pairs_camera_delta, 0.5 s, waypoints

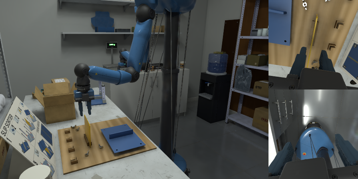R -106 -149 1877, 0 96 28, 79 -18 59, 94. L -257 121 986, 0 96 29, -91 12 -40, 31. Base. Camera 573, 0 -96 -28

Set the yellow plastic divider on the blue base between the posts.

R: position x=+0 y=+0 z=+0 | L: position x=+4 y=+66 z=+23 rotation rx=-0.3 ry=-0.3 rz=-0.5 | base forward=+0 left=+0 turn_left=+0.0
